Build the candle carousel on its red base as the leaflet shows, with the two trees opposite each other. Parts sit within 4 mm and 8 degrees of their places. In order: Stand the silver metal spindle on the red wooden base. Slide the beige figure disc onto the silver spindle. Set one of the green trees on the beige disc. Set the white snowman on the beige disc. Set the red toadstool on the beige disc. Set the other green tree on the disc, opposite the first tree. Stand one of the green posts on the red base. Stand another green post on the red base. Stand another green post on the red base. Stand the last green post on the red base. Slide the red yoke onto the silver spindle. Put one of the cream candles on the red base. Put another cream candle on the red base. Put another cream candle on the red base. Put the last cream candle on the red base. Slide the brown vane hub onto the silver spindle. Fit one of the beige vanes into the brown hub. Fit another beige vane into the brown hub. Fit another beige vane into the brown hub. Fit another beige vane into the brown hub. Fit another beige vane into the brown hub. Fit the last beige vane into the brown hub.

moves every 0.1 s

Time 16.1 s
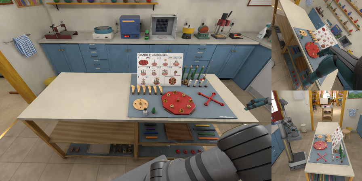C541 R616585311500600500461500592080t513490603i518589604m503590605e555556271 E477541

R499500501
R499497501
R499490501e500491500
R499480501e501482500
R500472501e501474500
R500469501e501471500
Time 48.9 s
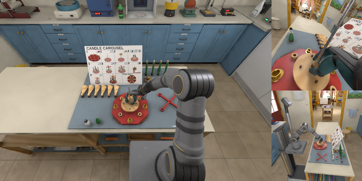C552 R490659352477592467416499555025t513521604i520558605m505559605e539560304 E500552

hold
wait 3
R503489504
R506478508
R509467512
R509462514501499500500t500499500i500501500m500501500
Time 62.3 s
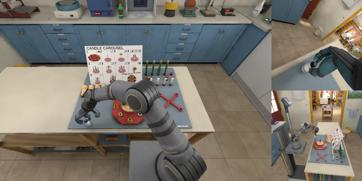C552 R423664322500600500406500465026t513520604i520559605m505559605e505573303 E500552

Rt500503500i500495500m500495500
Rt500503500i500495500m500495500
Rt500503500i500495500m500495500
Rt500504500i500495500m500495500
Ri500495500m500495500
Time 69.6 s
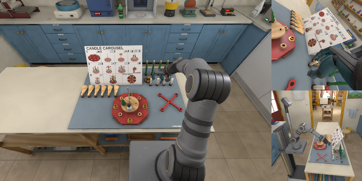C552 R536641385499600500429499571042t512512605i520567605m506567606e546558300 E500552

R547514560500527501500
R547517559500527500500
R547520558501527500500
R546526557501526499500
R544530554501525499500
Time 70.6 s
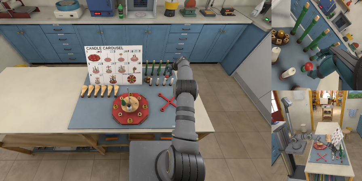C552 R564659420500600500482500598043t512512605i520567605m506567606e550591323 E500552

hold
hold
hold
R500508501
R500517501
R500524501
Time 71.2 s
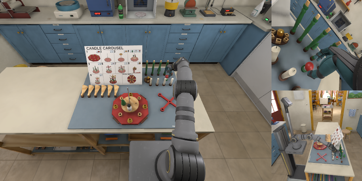C552 R564661421500600500482500598043t512512605i520567605m506567606e550592323 E500552

R500526501t500503500i500497500m500497500
R500525500t500506500i500495500m500494500
R500523500i500495500
R500515500500500499500t500505500i500495500m500494500
Rt500504500i500494500m500494500
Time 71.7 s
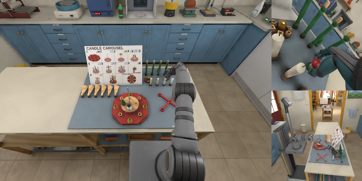C552 R564670421500600500482500598032t512517605i520562605m506561606e551598325 E500552

R500502500t500504500i500494500m500494500
Rt500504500i500494500m500494500
Rt500505500i500494500m500494500
Rt500505500i500494500m500494500
Rt500505500i500494500m500494500
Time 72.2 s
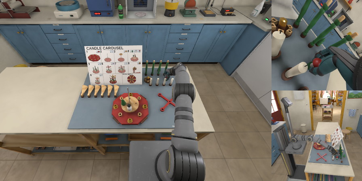C552 R564671421500600500482500598017t513523605i520553606m506552606e551598325 E500552

Rt500505500i500494500m500494500
Rt500505500i500494500m500494500
R500500499t500502499i500498499m500498499
Rt501507498i499496498m499498498
Rt502512496i498495497m499496497
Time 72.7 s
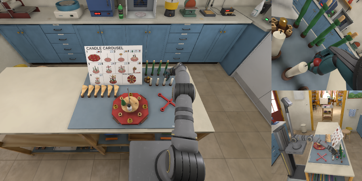C552 R564671421501600500482500598011t512525605i521549606m506548606e551598325 E500552

Rt502513496i498495498m499495497
Rt501511497
Ri499495499
Rt501509497
R500494500
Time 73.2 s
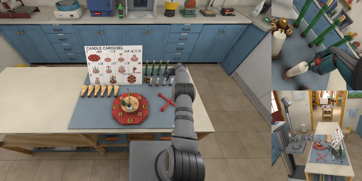C552 R564671421500600500482500598008t513527604i520549605m505548605e551598325 E500552

R500484500500499500500
R494470496500494500500
R486458490501487500500
R474452482502481499500
R464451475502477499500
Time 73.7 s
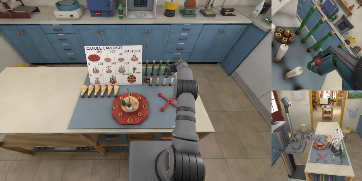C552 R561660419501600501472499596008t513527604i520549605m505547605e550589322 E500552

R455454469502475499500
R449459464502474499500
R446465459502474499500e488453471
R444472456502475499500t500509498i499494498
R443479453503476499500
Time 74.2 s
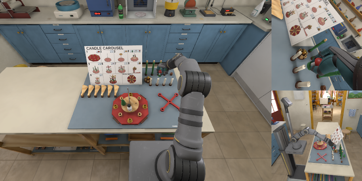C552 R542645405502600505442497582008t513527604i520549605m505547605e546569312 E500552

R444485451503477500500
R443490450503478500500
R443493450503478500500
R442496450503477499500
R443498451503477499500
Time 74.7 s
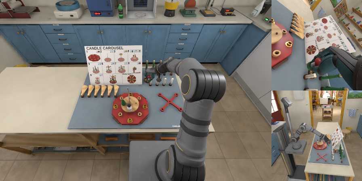C552 R520640387500599511421494561008t512527604i520549605m505547605e543557300 E500552

R442502451503476500500
R442506452503476500500
R444512454503475500500
R447518456503475499500
R455523463502476499500
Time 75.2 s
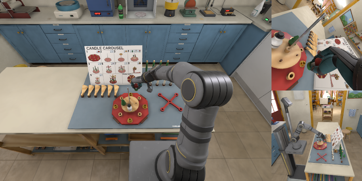C552 R498643369497599515406492532008t512527604i520549605m505547605e541553294 E500552

R467528473502480500500
R480525484501486500500
R490517492
R496508496500496500500
hold
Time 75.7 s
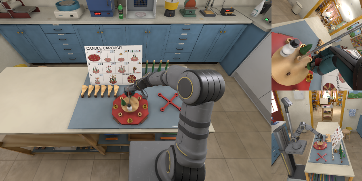C552 R489651361495599516401493514008t512527604i520549605m505547605e540556298 E500552

hold
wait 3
R502499501
R502500501
hold
Rt500509498m500497499
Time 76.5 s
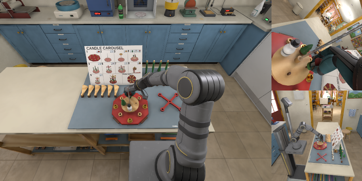C552 R489652361495599516401493513008t512527604i520549605m505547605e540556299 E500552

hold
hold
R500503499502500499500
R500506498504500498500
R500509498504500498500
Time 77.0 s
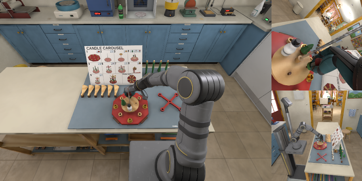C552 R489653361496598517401493513008t512527604i520549605m505548605e540556299 E500552

R501509499
R501509499e499502504
R502509500501501500500e499502504
hold
hold
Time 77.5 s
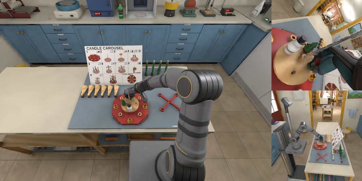C552 R489656361497598520401494513008t512527604i520549605m505548605e540557300 E500552

hold
R501500500
hold
hold
Rt500507498i499495498
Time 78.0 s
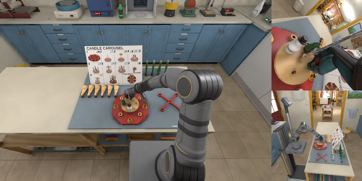C552 R489657361497598520401494513008t512527604i520549605m505548605e540557300 E500552

Rt500502499i500498499m500499499
Rt500499500i500501500m500501500
Rt500499500i500502500m500502500
Rt500498500i500503500m500502500
Rt500497500i500503500m500502500
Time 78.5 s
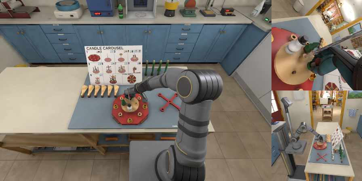C552 R489657361497598520401494513012t511525604i520551605m505550605e540557300 E500552

Rt500494500i500507500m500507500
Rt501489500i500512500m500512500
Rt501489500i500513500m500514500
Rt501493500
hold
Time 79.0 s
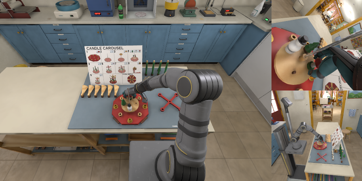C552 R489657361497598520401494513037t512514604i520564605m505564605e540557300 E500552

hold
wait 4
R500487500
R500475500
R501463500
R501457500
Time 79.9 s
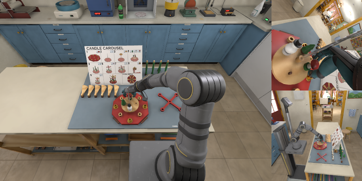C552 R489653361497598521401494513040t512513604i520566605m505566605e539555296 E500552

R501451500499500500500
R500446498498500501500
R500447492497500502500
R498451483496500502500
R496461468
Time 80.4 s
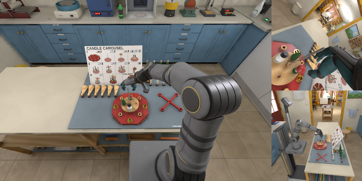C552 R489633360496598519401493514040t512513604i520566605m505566605e538549285 E500552

R494472454499500501500
R498487442501500500500
R502500438
R506510444502500499500
R507513454502500498500
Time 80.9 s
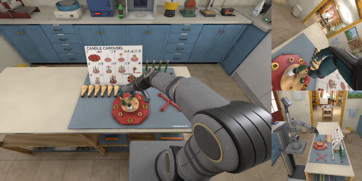C552 R488626339495598519401492514040t512513604i520566605m505566605e536545263 E500552

R505511471
R503506485
hold
R501501499
hold
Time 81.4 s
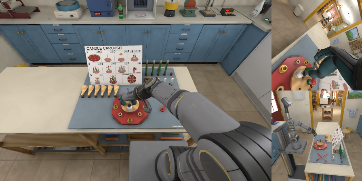C552 R489629331497598520401494514040t512513604i520566605m505566605e536545256 E500552

hold
hold
B499494500
B497485500
B494474501
B492463501
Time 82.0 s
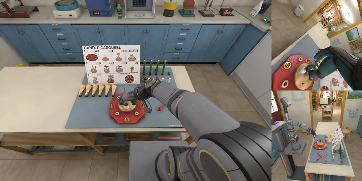C552 R494630328497598520401494514040t512513604i520566605m505566605e539547253 E500552

B489453501
B488445501
B486439502
B486434502
B485431502
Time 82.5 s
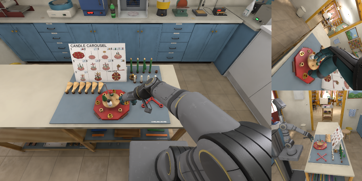C551 R489629332497598520401494514040t512513604i520566605m505566605e536545257 E500552

B485430501
B484431501
B485434502
B487439502
B488445501
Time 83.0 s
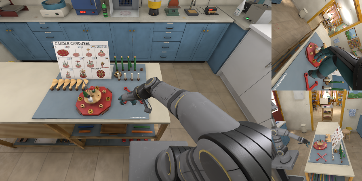C551 R494628331496598520401494513040t512513604i520566605m505566605e538545257 E500552

B490453501
B492463501
B494474501
B496485500
B499494501
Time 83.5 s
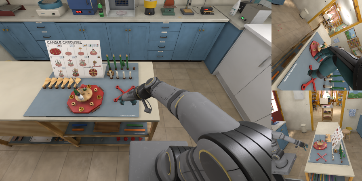C552 R486629333496598520401493514040t512513604i520566605m505566605e532546258 E500552

B500497506
B500494512
B500489519
B501484527
B501480534
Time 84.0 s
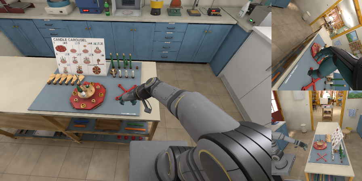C551 R491629332497598520401494514040t512513604i520566605m505566605e537545256 E500552

B501476541
B501473547
B501469553
B502466559
B502463564
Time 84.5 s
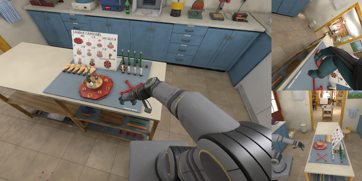C552 R490629332497598520401494514040t512513604i520566605m505566605e536545256 E500552

B503460569
B503457574
B503455578
B503453581
B504451584
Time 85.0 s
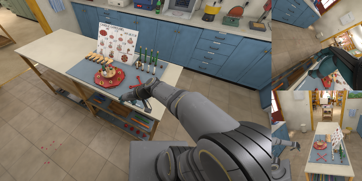C551 R491627327496598520401494511040t512513604i520566605m505566605e537543253 E500552

B504449587
B504449589
B504448590
B504448590
B504448590
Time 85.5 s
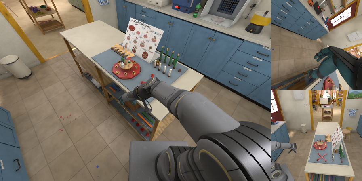C551 R491627333496598520401494511040t512513604i520566605m505566605e537543260 E500552

B505448590
B505448589
B504450587
B503451584
B503453581
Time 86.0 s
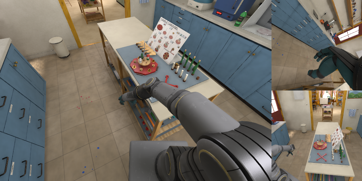C552 R491635330496598520401494512040t512513604i520566605m505566605e537552256 E500552

B503455578
B503457574
B503459570
B503462565
B502466560
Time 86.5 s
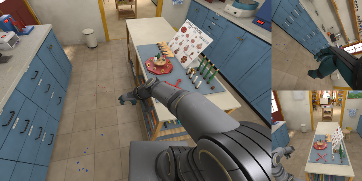C551 R493627331496598520401494511040t512513604i520566605m505566605e540543258 E500552

B501469554
B501472547
B501476541
B501480535
B501484528
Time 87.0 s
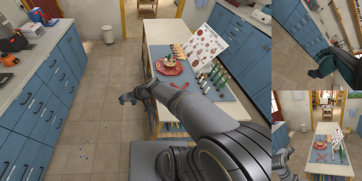C552 R493625329496598520401494513040t512513604i520566605m505566605e540542254 E500552

B500488520
B500493513
B500496506
B501495501
B502487499
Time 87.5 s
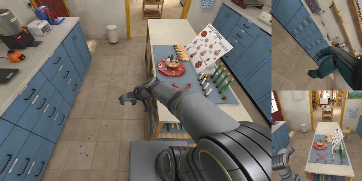C551 R490627332497598520401494514040t512513604i520566605m505566605e536543256 E500552

B504476500
B506464500
B508454500
B509446500
B510440500
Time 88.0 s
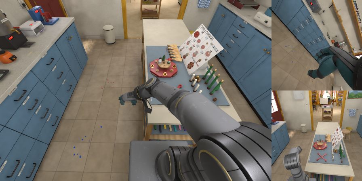C551 R492630332497598520401494513040t512513604i520566605m505566605e536546256 E500552

B511434500
B511431500
B511429500
B512429500
B512431500
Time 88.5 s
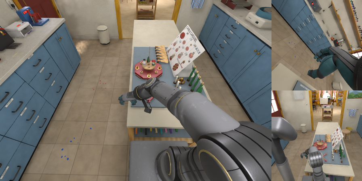C552 R499629330497598520401494514040t512513604i520566605m505566605e542546254 E500552

B511436500
B509442500
B508449500
B507457500
B506467500
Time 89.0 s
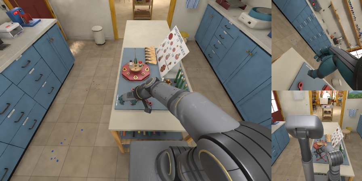C552 R491628330496598520401494513040t512513604i520566605m505566605e538544255 E500552

B504478500
B502490500
hold
hold
hold
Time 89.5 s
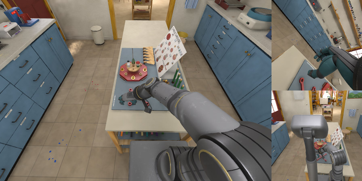C551 R490629332497598520401494513040t512513604i520566605m505566605e537545257 E500552

hold
R512497506498501501500i500499500m500499500
R524495512496502501500t500501500i500499500
R541491521492503502500t501505500i500498500m500497499
R554490527490505503500t500501500m500499500
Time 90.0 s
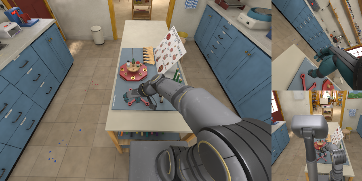C551 R497627336495599516401493516036t513515604i520564605m505564605e538545259 E500552

R563490530489506504500t500504500i500498500m500498500
R567492530489507504500t500500501i500499500m501500500
R569495529490507505500t500499500
R570499529491508505500t500499500m500499500
R571504527492509505500
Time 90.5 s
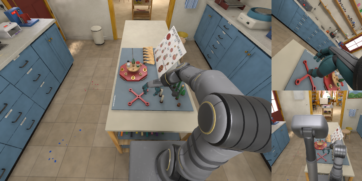C551 R523625347490599503404489526035t513516605i520563605m506563605e542546272 E500552

R571507525492511505500i500499500
R572508523492512506500
R572508522492513506500t500501500
R572508522492514506500
R572508521492515506500
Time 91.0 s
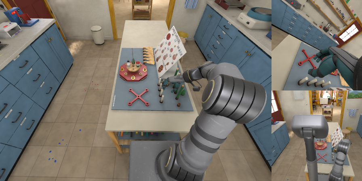C551 R547628355482598495410486541034t513516605i520562605m505562605e551550287 E500552

R572509521492515506500
R572509521492516506500
R571510522492516506500
R569512524492517505500
R566516527493517504500
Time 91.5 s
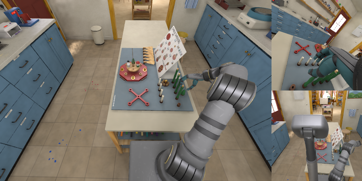C551 R577632364471595488423485562033t513516605i520562605m505562605e564562299 E500552

R561520530495517501500
R549527533497516497500
R534534535499514493500
R515543536501511487500
R500550536502507483500
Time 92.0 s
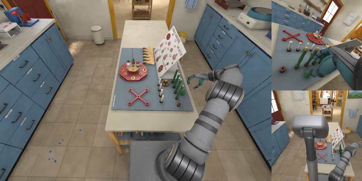C551 R593644377475596490435492576033t513516605i520562605m505562605e574578308 E500552

R492549529503504482500
R490544520503502484500
R493529511503501489500
R496516504
R498506502501500497500
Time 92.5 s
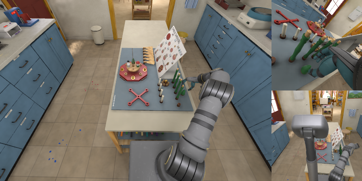C551 R591657383491599493437500577033t513516605i520562605m505562605e570580312 E500552

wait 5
R499499500
hold
hold
hold
hold
R499510499
